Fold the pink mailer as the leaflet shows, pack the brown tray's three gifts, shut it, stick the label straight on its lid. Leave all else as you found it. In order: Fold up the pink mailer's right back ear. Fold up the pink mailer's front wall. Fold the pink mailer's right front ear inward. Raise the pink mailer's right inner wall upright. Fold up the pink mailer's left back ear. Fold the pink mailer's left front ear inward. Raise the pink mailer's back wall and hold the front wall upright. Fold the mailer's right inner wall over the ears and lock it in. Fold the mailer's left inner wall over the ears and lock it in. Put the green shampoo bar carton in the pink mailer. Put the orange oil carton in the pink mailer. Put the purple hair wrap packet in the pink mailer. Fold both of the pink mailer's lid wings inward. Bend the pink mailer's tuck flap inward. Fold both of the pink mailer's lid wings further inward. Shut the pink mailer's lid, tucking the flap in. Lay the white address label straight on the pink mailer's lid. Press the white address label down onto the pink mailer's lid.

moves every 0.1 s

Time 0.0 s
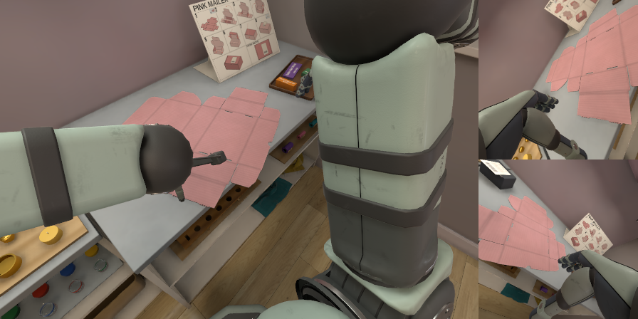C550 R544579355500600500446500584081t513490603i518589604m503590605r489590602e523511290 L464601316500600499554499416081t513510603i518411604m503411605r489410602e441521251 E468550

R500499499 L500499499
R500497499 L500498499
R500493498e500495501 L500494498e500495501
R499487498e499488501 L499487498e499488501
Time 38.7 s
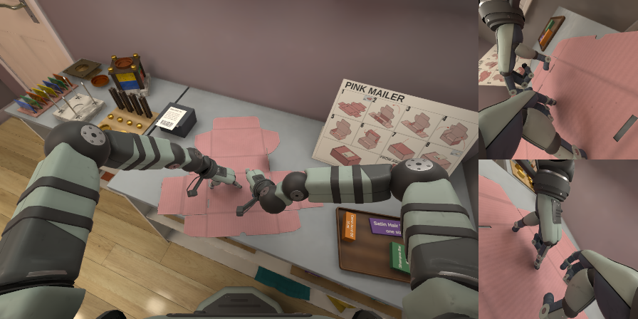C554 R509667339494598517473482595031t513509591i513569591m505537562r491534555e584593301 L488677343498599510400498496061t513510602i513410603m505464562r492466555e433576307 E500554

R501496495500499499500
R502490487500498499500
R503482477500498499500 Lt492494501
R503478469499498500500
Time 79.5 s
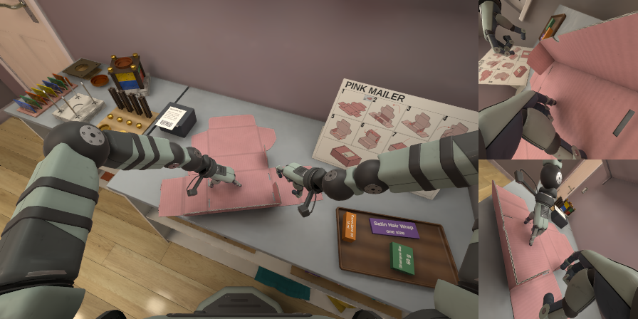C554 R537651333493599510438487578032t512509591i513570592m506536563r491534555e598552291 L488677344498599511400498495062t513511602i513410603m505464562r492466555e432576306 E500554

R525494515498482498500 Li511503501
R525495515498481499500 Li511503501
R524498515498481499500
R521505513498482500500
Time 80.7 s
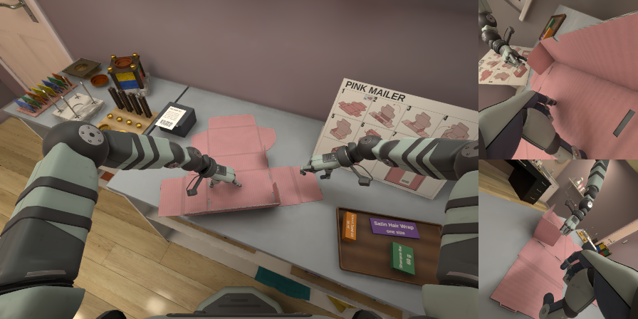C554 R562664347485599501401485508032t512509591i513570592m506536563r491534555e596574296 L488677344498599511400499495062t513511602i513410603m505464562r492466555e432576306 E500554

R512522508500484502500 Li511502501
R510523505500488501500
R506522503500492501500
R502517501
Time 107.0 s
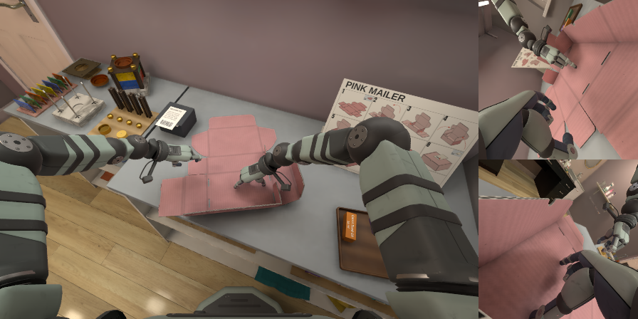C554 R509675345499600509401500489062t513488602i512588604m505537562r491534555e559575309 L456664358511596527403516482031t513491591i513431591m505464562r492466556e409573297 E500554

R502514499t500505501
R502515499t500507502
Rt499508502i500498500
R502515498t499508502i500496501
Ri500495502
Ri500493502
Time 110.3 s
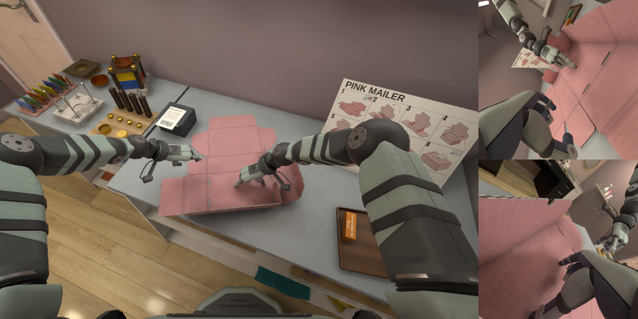C554 R509675346498600509401499489062t513487602i513586604m505537562r491534555e559576310 L456664359511596527403516482031t513491591i513431591m505464562r492466556e409573298 E500554

Rt496509501 L501508503e500509500
L501517505501499499500
L501525505501498499500
L502528505501498499500
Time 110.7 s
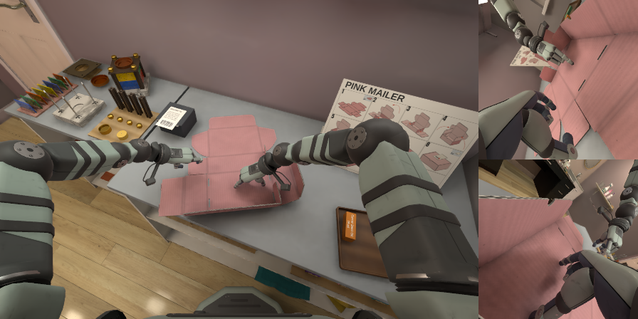C554 R509676346498600509401499489062t513488602i513587604m505537562r491534555e559576310 L456670360511595528403517481031t513491591i513431591m505464562r492466556e410579298 E500554

Rt495508501 L502523504
L502515502501500500500
hold
L500502501
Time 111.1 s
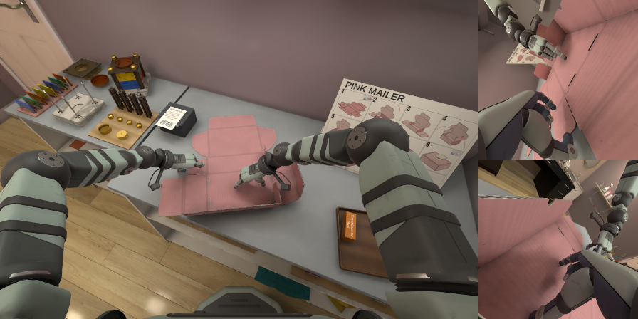C554 R509675346498600509401499489062t513487602i513587604m505537562r491534555e559576310 L457677361511595529403517481031t513491591i513431591m505464562r492466556e413586299 E500554

hold
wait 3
L500502501
L500502502
L500502502
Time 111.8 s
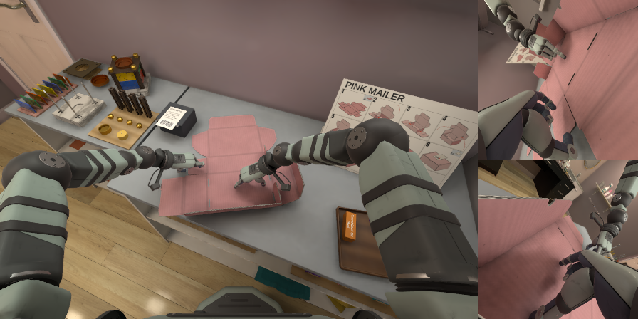C554 R509675346498600509401499489062t512487602i513587604m505537562r491534555e559576310 L457677361511595529403517481031t513491591i513431591m505464562r492466556e413586299 E500554

Rt495509502
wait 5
Rt495509501
Ri502487503
Rt495508501
L500502501
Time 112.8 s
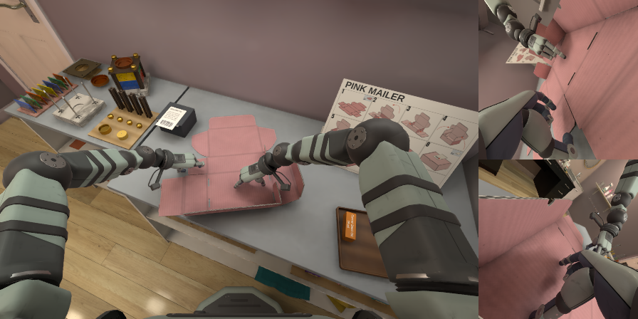C554 R509675346498600509401499489061t512488602i513587604m505537562r491534555e559576310 L456677361511595529403517481031t513491591i513431591m505464562r492466556e413586299 E500554

Rt495508501 L500503501
L502503501
L504502502
L505501502
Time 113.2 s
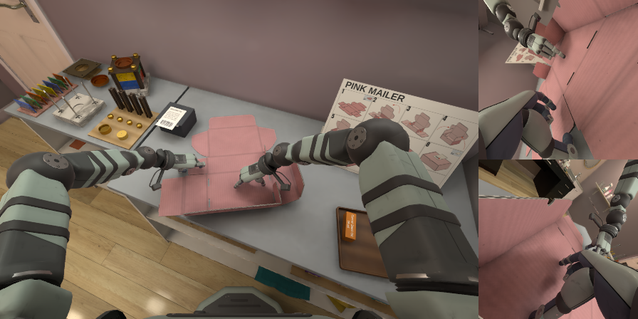C554 R509675346498600509401499489062t513488602i513587604m505537562r491534555e559576310 L457678362511595529403517481031t513491591i513431591m505464562r492466556e414587299 E500554

L505502501
L505502501
L504502501
hold
hold
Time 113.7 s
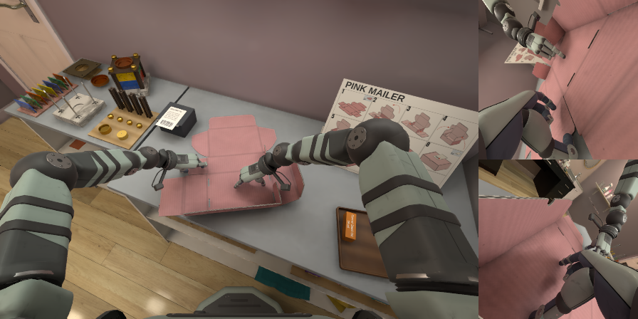C554 R509675346498600509401499489062t513488602i513587604m505537562r491534555e559576310 L459679362511595529403517481032t513491591i513431591m505464562r492466556e415587299 E500554

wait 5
L502502501
L504502501
L505502501
L505502501t500498500
hold
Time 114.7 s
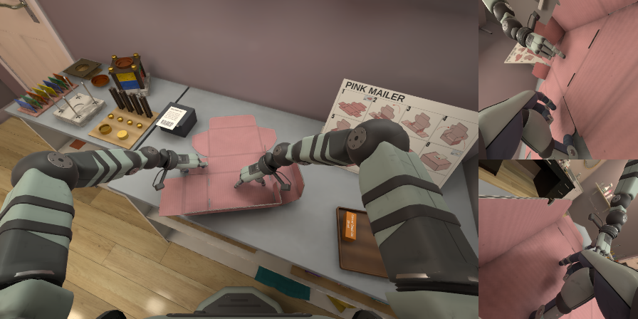C554 R509676346498600509401499489061t512488602i513587605m505537562r491534555e560576310 L459679362511595529403517481033t513492591i513431591m505464562r492466556e415587300 E500554

hold
Lt500497499
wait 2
L505501501t500497499
Lt500496499
L503500501
L506499502499500499500
L510495502
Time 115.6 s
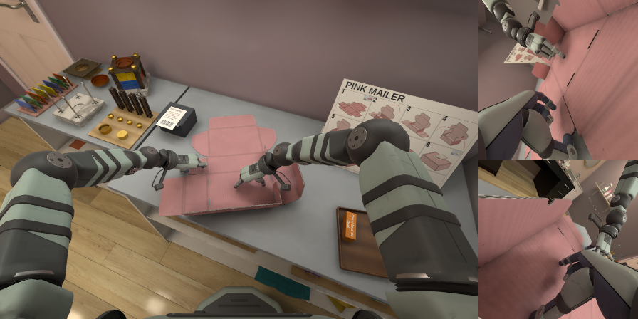C554 R509675346498600509401499489061t512488602i513587605m505537562r491534555e560576310 L459679362511595529403517480031t513491591i513431591m505464562r492466556e415587300 E500554

L512489502
Ri501487502 L515482502
L520475503
L527473503500501498500t500493497
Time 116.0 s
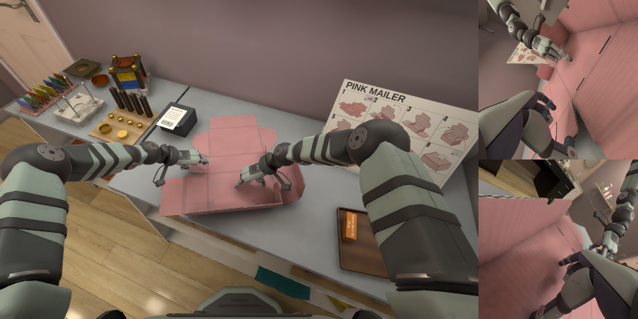C554 R510675346497600509401498489061t512488602i513586605m505537562r491534555e561576310 L462672362510595528403516480035t512494592i513431591m505464562r492466556e415581300 E500554

L535475504
L541482504t501492496
R503516499499500498500 L545493504
L541506505t502497498
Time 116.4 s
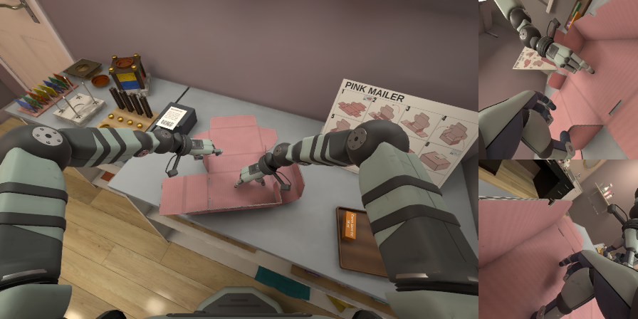C554 R509676346497600509401498489060t510488602i512586604m505537562r491534555e560576310 L476662364511595529403517481025t511485589i513431591m505464562r492466556e420574304 E500554

R504517499t498508502 L535514504t502501500
L530521503t502504500
R504516498 L526528502t502505501
Ri502488503 L521529503t502505501
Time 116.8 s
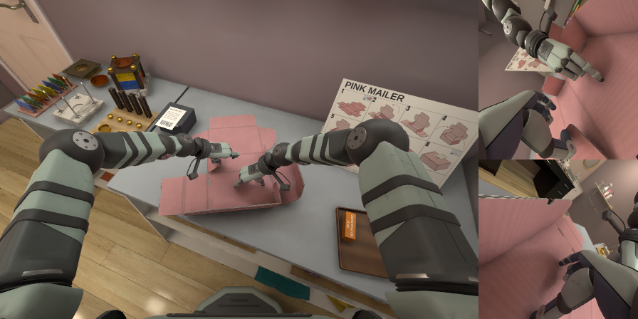C554 R508675346498600509401498489060t511488602i513586604m505537562r491534555e559576310 L489669365512595528403517481027t513486590i513431591m505464562r492466556e430581306 E500554

Rt498507501 L514527502t501505500
L508519501t500505500
R504516498 L503510501
Lt499503500
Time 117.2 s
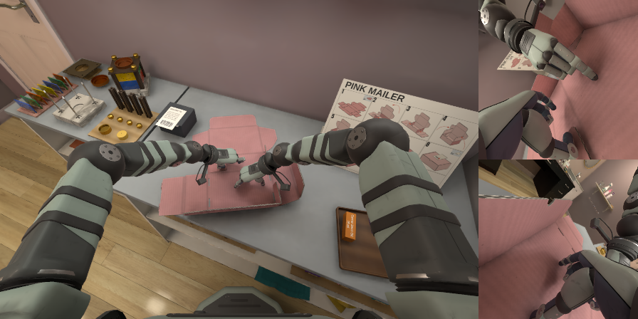C554 R509675346498600509401499489060t512489602i513586605m505537562r491534555e559576310 L493676366512595529403518481031t514490591i513431591m505464562r492466556e435588306 E500554

hold
Rt498507501
Rt499507501
L499506501
hold
hold
Lt499502499
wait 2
Rt500507502
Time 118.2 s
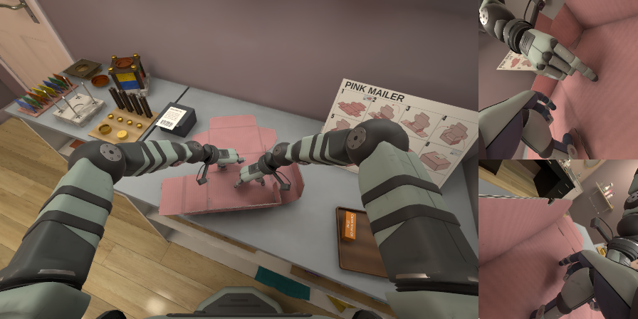C554 R509675346498600509401499489060t512489602i513586605m505537562r491534555e559576310 L493676366512595528403517481031t513491591i513431591m505464562r492466556e435588307 E500554

Lt499502500
hold
hold
Rt500507501
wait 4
Lt500501500
hold
Rt501506501
Ri501487502
hold
hold
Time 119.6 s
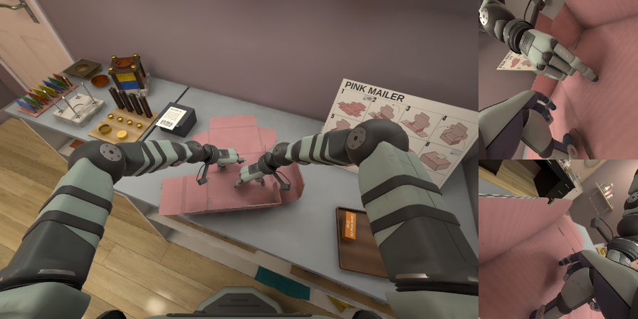C554 R509675346498600509401499489060t512489602i513586604m505537562r491534555e559576310 L493676366512595528403517481032t513491591i513431591m505464562r492466556e435588307 E500554

Ri501487503
Lt499500500
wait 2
L495498502t499502502i500498503
L490488501t500507506i500495506e487490500
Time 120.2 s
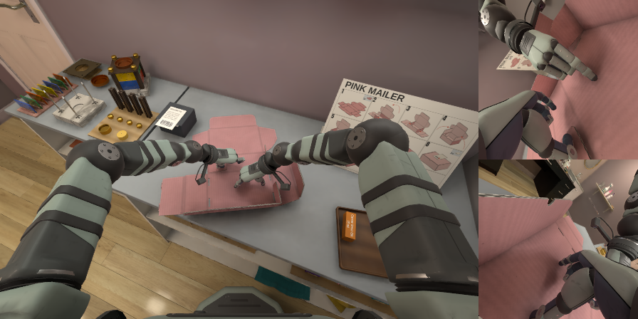C554 R509675346498600509401499489060t513489602i513586605m505537562r491534555e559576310 L492675365511595528403517481033t512492592i513429593m505464562r492466556e434587306 E500554

Rt501506501 L482473501t501513510i500491510e477476498
L475464498t500515511i500492511e472467496
L469462495i500490507e470465493
Ri500487502 L468466491t502506503i500491503e468469489
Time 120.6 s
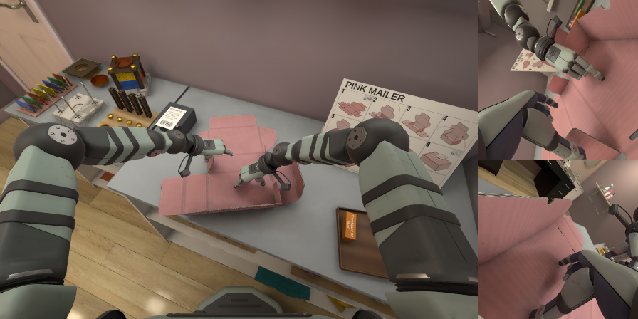C554 R509675346498600509401499489060t513489602i513586605m505537562r491534555e559576309 L481660364512595529404518481055t512508604i513417604m505464562r492466556e423575304 E500554

L471475481499498501500t500503500
L474485469498496503500
L478493459497495503500
L480497455497494503500
